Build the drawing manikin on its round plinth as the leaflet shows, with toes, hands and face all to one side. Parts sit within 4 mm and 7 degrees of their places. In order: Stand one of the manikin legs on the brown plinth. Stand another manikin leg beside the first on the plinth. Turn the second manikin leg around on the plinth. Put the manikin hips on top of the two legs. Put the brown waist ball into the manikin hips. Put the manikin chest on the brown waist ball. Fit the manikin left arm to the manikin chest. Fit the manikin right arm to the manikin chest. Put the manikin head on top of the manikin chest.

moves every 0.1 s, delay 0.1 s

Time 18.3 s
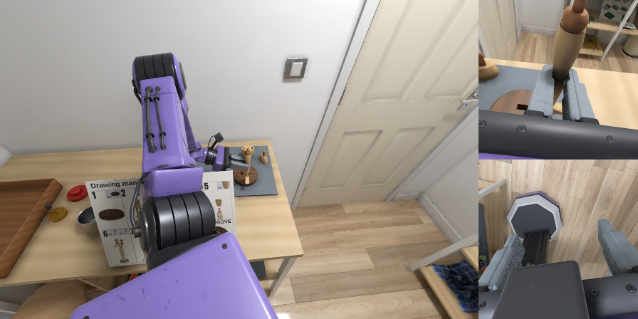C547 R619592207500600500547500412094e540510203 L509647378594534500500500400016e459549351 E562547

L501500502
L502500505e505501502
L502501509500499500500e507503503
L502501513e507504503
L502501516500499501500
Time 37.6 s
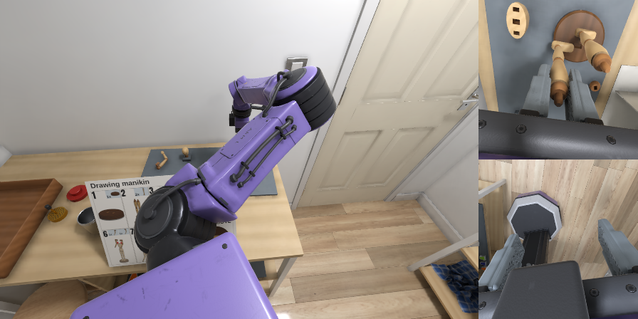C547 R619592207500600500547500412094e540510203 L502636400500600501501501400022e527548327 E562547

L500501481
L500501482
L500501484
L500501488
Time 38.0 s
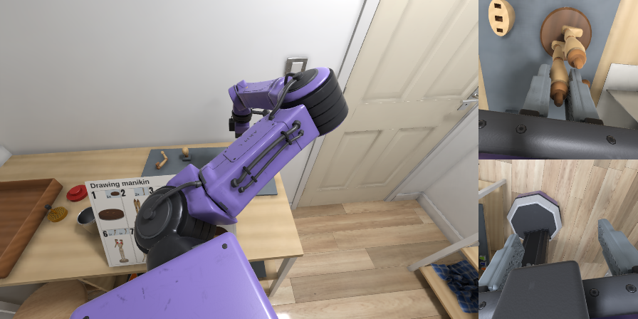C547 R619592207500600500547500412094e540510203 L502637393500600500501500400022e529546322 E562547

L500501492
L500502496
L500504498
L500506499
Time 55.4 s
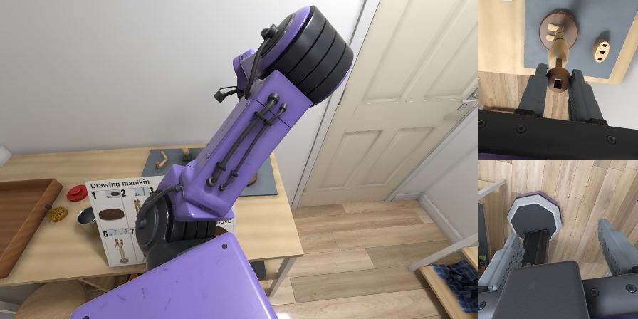C547 R619592207500600500547500412094e540510203 L506614390500600500498500600028e519526314 E562547

L500501500500501498500
L500501499501501496500
L500502499501501495500
L500502499501501495500
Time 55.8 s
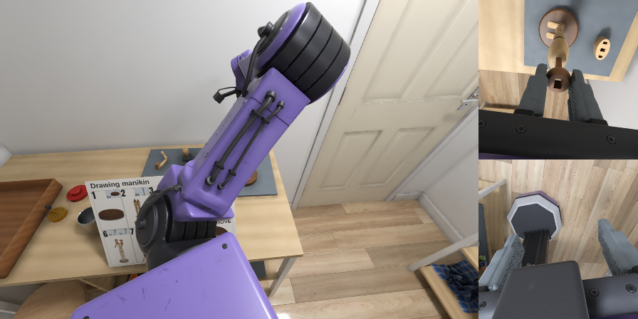C547 R619592207500600500547500412094e540510203 L506614390503600500499500600028e518526314 E562547

L501503500500500496500
L501504500
L500506500
L500506500
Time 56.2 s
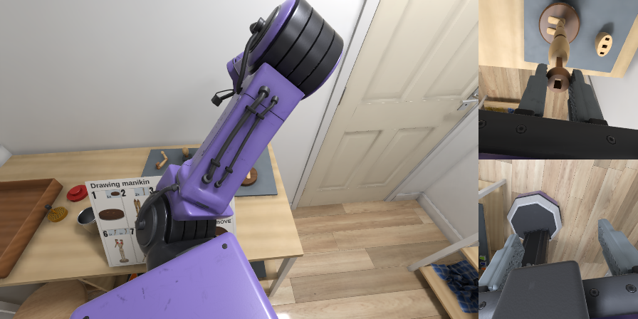C547 R619592207500600500547500412094e540510203 L507615390508600500499500600028e516524315 E562547

L500508500
L500509500
L500510500
L500510500e504505503
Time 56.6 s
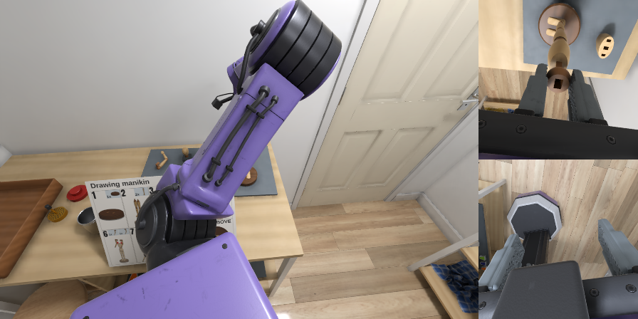C547 R619592207500600500547500412094e540510203 L507619390508600500499500600028e516525316 E562547

L500509500
L500509500
L500510500
L500510500
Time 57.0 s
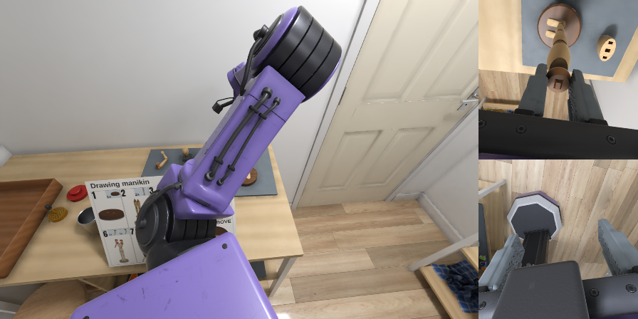C547 R619592207500600500547500412094e540510203 L506622390508600500499500600028e517527317 E562547

hold
L500502500
hold
hold
L500501500500500500516
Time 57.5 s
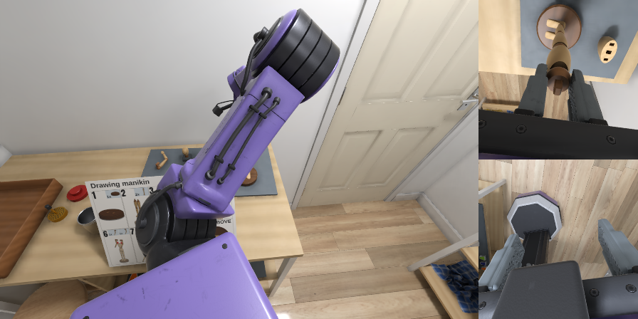C547 R619592207500600500547500412094e540510203 L507624390508600501499500600028e517528318 E562547

hold
hold
hold
L500496499
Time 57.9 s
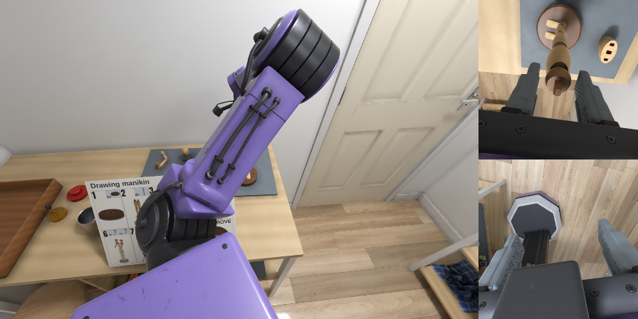C547 R619592207500600500547500412094e540510203 L507625390508600501499500600044e517528318 E562547

L499491499
L499482500
L498472500e497492490
L497467506500500499500e493491494
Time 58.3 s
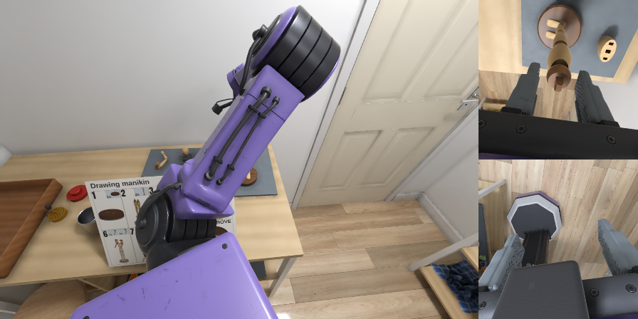C547 R619592207500600500547500412094e540510203 L506621390508600500499500600044e517526317 E562547

L496469515500500496500e486492505
L495482529500499492503e477497523
L495498543500498488500e471507539
L496519548500498487505
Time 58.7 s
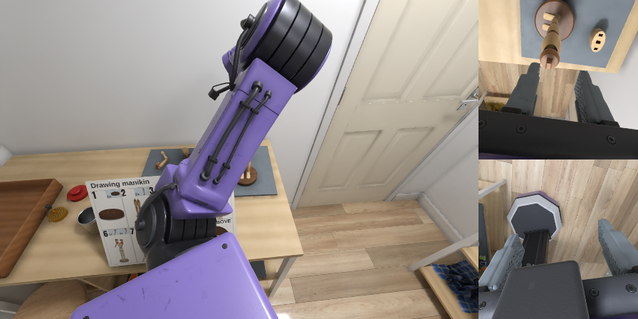C547 R619593207500600500547500412094e540510204 L505610395512599501499499600044e512524319 E562547

L498537543501499488500
L501550533501499490503
L504556523501499492500e486533536
L505559517501499493500e491536531
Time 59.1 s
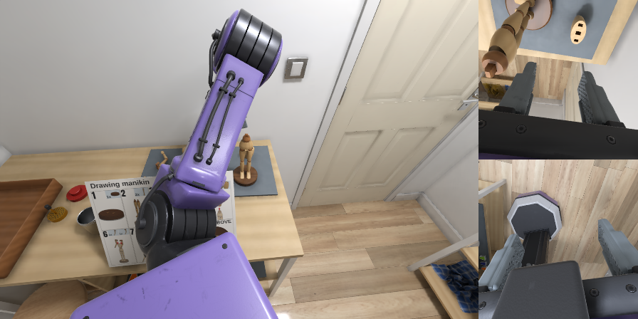C547 R619592207500600500547500412094e541510203 L505622411527596500497500600052e502532335 E562547

L506561514502499494500e493539529
L506561514502499495500e493540525
L506560513501499496500
L505551511501499497503
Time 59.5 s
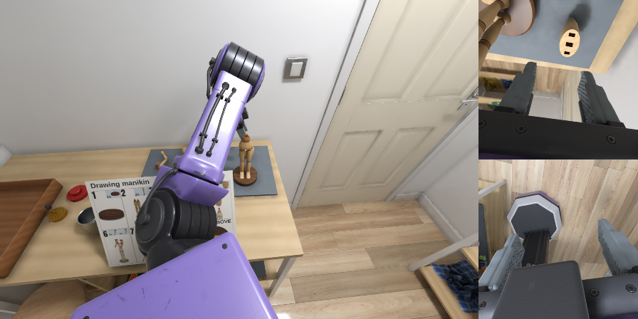C547 R619592207500600500547500412094e540510203 L506644417535594501497500600052e498546347 E562547

L504537508
L502521504
L501509501
hold
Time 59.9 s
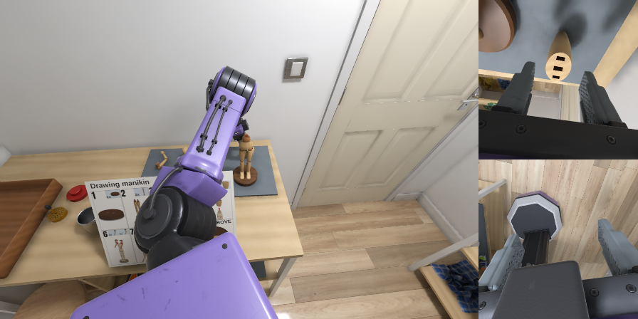C547 R619592207500600500547500412094e540510203 L508659420537593502496500600055e496558352 E562547

hold
hold
hold
hold
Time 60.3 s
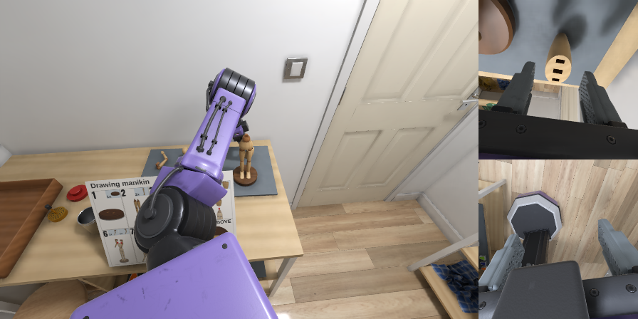C547 R619592207500600500547500412094e540510203 L508660421537593502496499600055e496558353 E562547

hold
L501502500
L502505500
L504511500
L506515500499499499500
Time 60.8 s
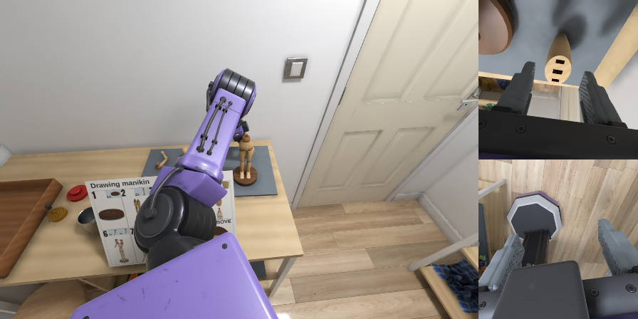C547 R619592207500600500547500412094e540510203 L508661421537593502496499600055e496559353 E562547

L507518500
L506517500
L505514500
L504509500
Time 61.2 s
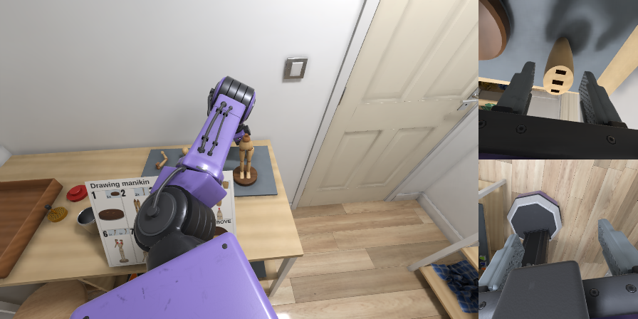C547 R619592207500600500547500412094e540510203 L511667421538593502495500600055e496564354 E562547

hold
hold
hold
L500500500500500500460
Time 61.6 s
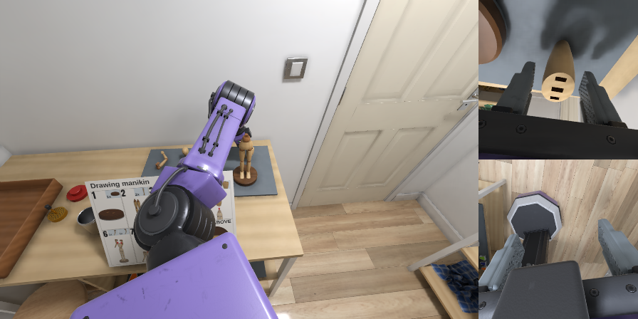C547 R619592207500600500547500412094e540510203 L512669421538592502495500600055e496566354 E562547

L500500500500500500460
L500500500500500500465
hold
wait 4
L500497499
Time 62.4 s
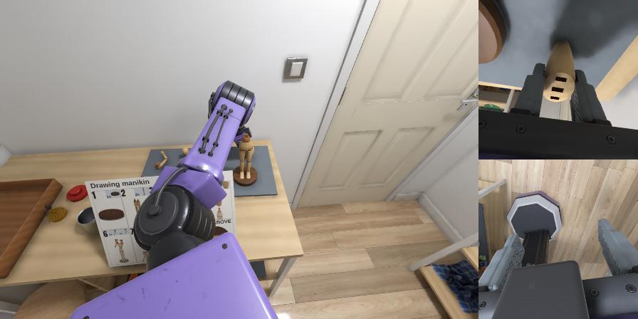C547 R619592207500600500547500412094e540510203 L512669421538592502495500600033e496566354 E562547

L499492499e505494497
L500482500
L500472500
L499459498500501501500
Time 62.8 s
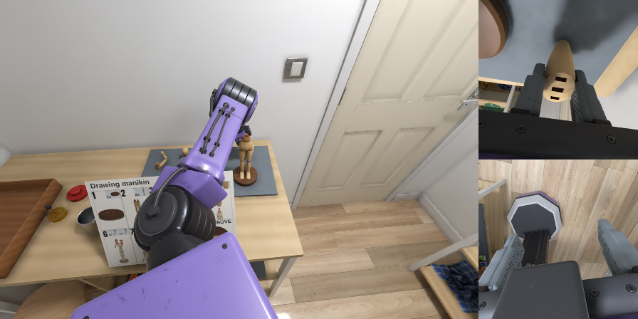C547 R619592207500600500547500412094e540510203 L511665421538592502495500600033e497564353 E562547

L497449496
L495443494501501501500e504459484
L494443491501501501500
L492443488
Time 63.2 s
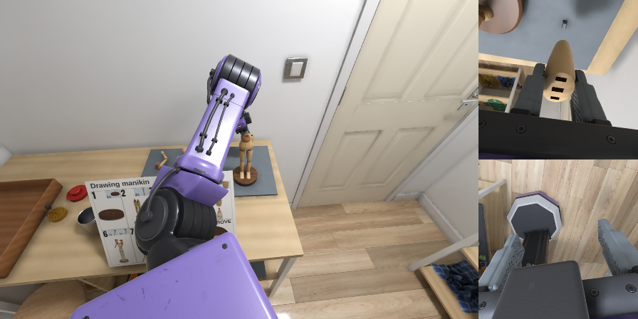C547 R619592207500600500547500412094e540510203 L510646419537593503496499600033e498550349 E562547

L490444486500501501500
L488446484499501501500e499464476
L487447481499502501500e500466474
L487449476e498467471
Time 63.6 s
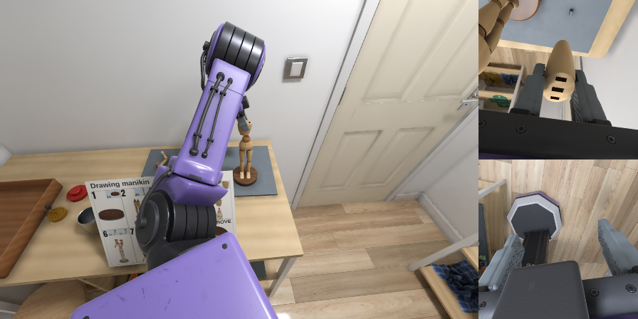C547 R619592207500600500547500412094e540510203 L506626414536593503497498600033e498535341 E562547

L488451471e496467469
L490458466498501499500e496469467
L492467463498502498500e497473468
L496480468
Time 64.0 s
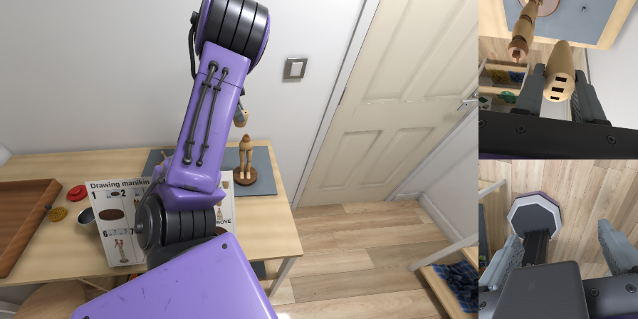C547 R619592207500600500547500412094e540510203 L502608403537593502498498600033e497523329 E562547

L499490477498501499500
L500496488
hold
hold
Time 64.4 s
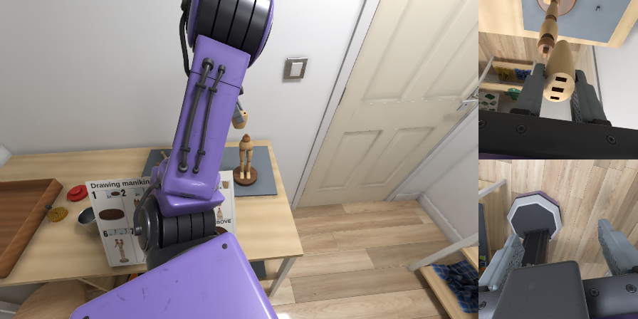C547 R619593207500600500547500412094e540510204 L501604395538593500499500600033e496517321 E562547

hold
hold
L502501498
L505502496
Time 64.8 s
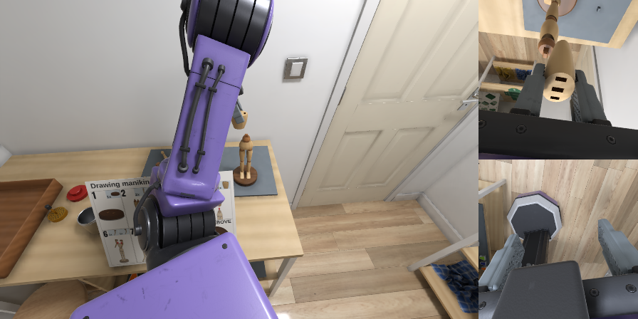C547 R619592207500600500547500412094e540510203 L501604395538593500499500600033e496517321 E562547

L508502493
L510501492
L512501491
L512502490
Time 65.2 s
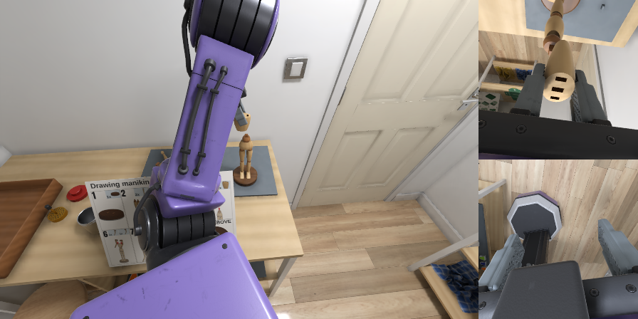C547 R619592207500600500547500412094e540510203 L504605393538593500499500600033e498517319 E562547

L510502492
L506502494
L503502497
L501504499
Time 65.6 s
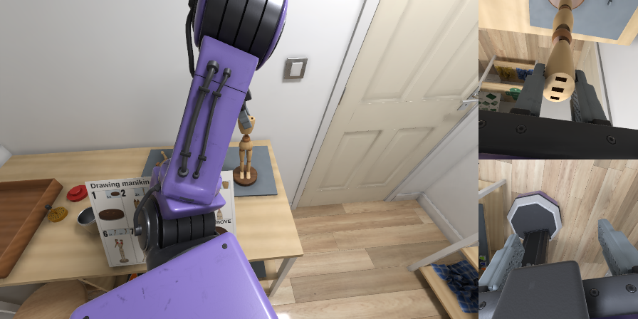C547 R619593207500600500547500412094e540510203 L507606390538593500499500600033e499516317 E562547

L501505500
L500506500
L500507500500499500500
L500508499
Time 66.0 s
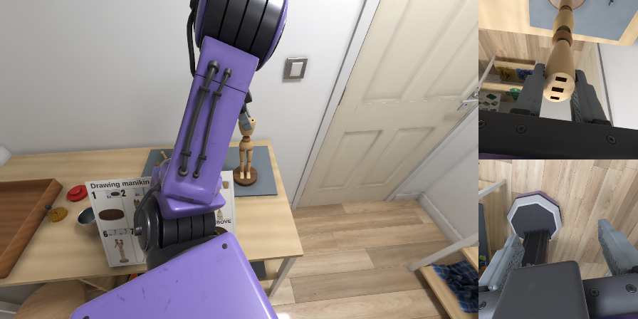C547 R619593207500600500547500412094e540510203 L508608390538593500499500600033e500516317 E562547

L500508499e503504503
L500507500e503504503
L499505500e502502503
Le500500502
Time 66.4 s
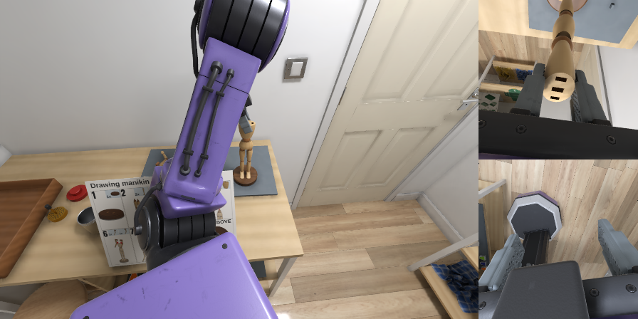C547 R619592207500600500547500412094e540510203 L508611390538593500498500600033e500517318 E562547

hold
hold
hold
L500502500500500500515
hold
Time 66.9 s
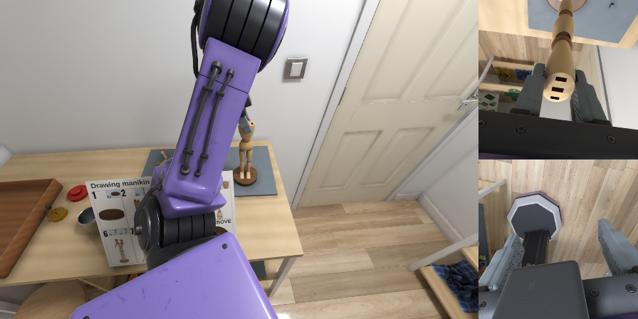C547 R619593207500600500547500412094e540510204 L508611390538593501498500600033e500517319 E562547

hold
hold
L499496500
L497491500
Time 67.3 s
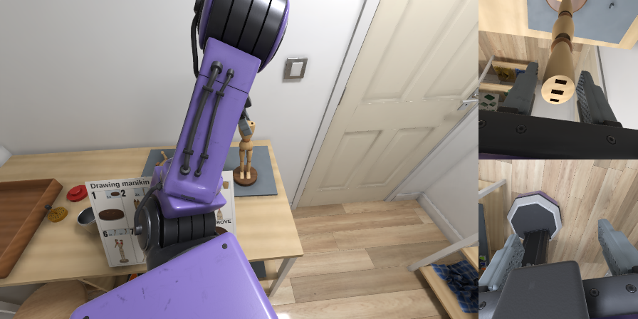C547 R619593207500600500547500412094e540510203 L508611390538593501498500600048e500517319 E562547

L494483500
L490474500
L480476500499499500500e492494494
L467488500498496501500
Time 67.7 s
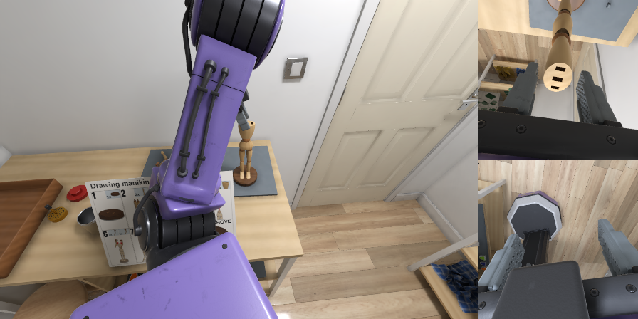C547 R619593207500600500547500412094e540510203 L505604390538593501498500600048e498516316 E562547

L455504501497493502500
L446515502496491503500
L441521503496489504497e486508521
L440524502497488504500e487510523
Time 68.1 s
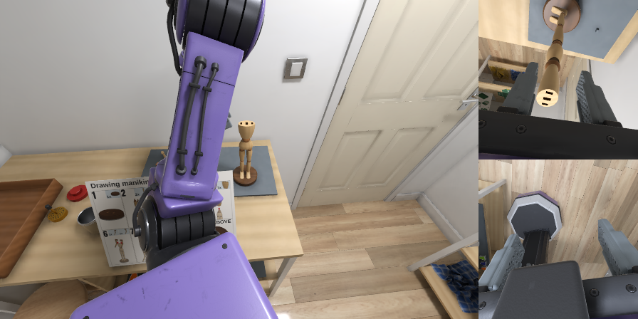C547 R619593207500600500547500412094e540510203 L487606390536593500489504599048e494515319 E562547

L440526502497487504500e487512524
L441527501497486505500e485514525
L442529501497484505497e484516525
L444532502497483506500e484518525
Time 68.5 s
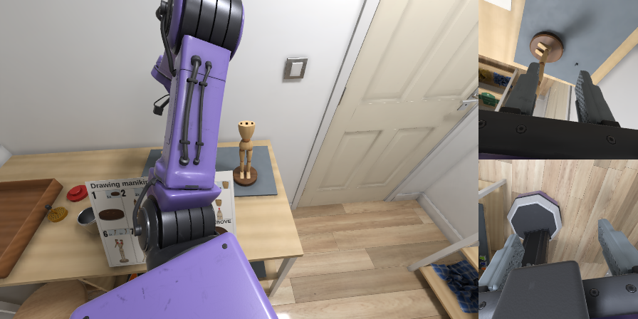C547 R619593207500600500547500412094e540510203 L465616391531595502472507596042e488519328 E562547

L445535502498481505500e482521526
L446537503498480505500
L448539503499479505496
L451541504500478505500
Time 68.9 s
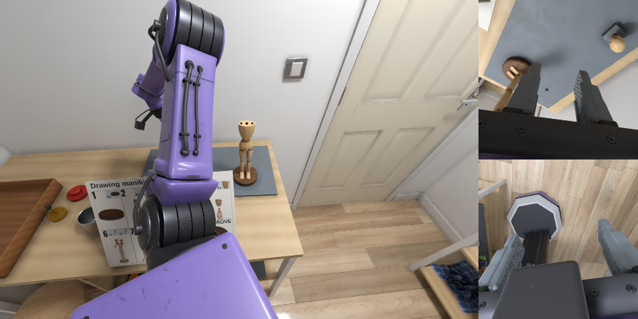C547 R619592207500600500547500412094e540510203 L444629392525597505449509585038e480527338 E562547

L453543504500478504500
L454544505501478502500
L454545506502479501500e469535519
L454546507502479501500
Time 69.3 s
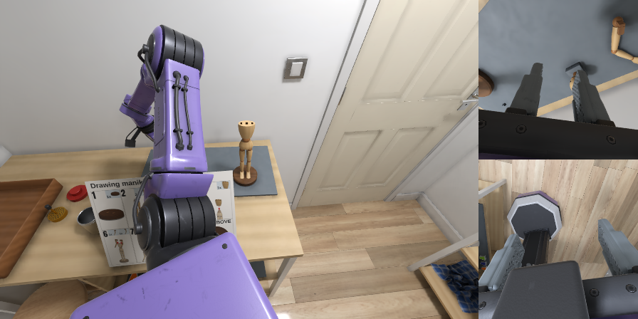C547 R619592207500600500547500412094e540510203 L426645394519598511427507568038e470538346 E562547

L455545507502480500497
L457543507503481500500
L464536506503484500500
L473526505503489500500
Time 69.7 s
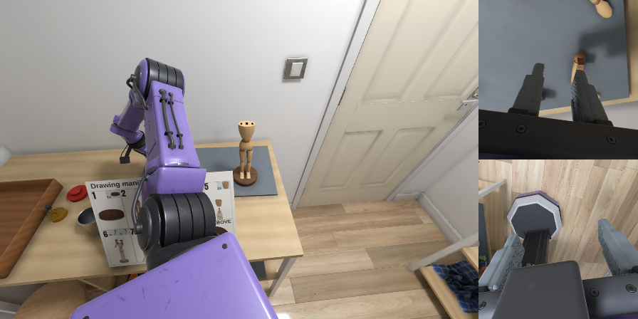C547 R619593207500600500547500412094e540510203 L410662396516597517412506547035e457553351 E562547

L484514504502494500500
L493506503502497500500
hold
hold
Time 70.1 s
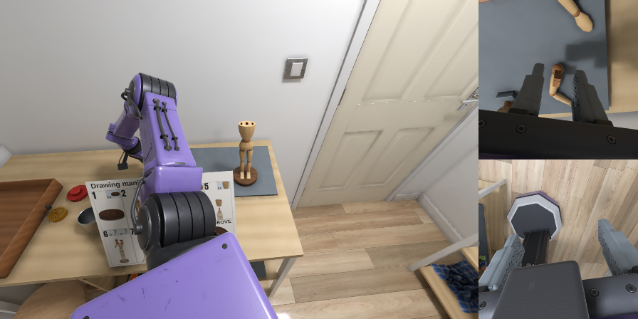C547 R619593207500600500547500412094e540510203 L404668397515597520409506541035e451560352 E562547

hold
hold
L500502500
L501504501
L501509501
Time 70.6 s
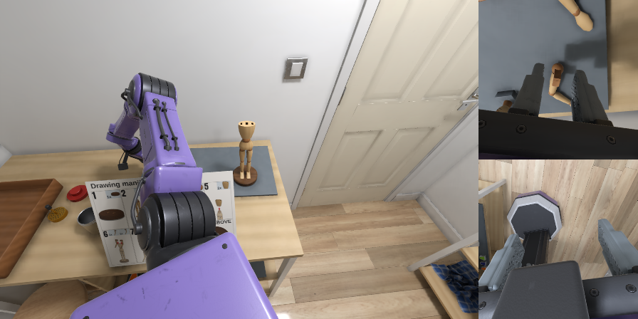C547 R619593207500600500547500412094e540510203 L404668397515597521409506540035e451561352 E562547

L502512502
L502515503
L502514504
L501512502499500501500
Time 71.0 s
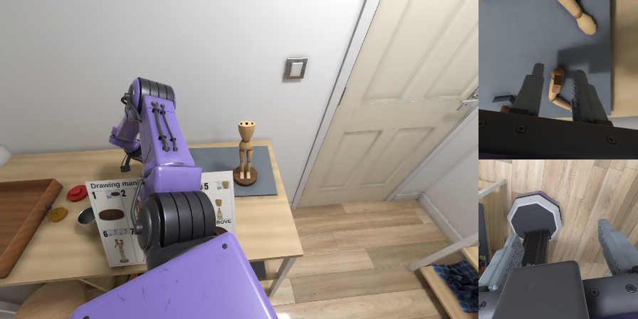C547 R619593207500600500547500412094e540510203 L405672398515597521409506540035e449563352 E562547

L501508502
hold
hold
hold
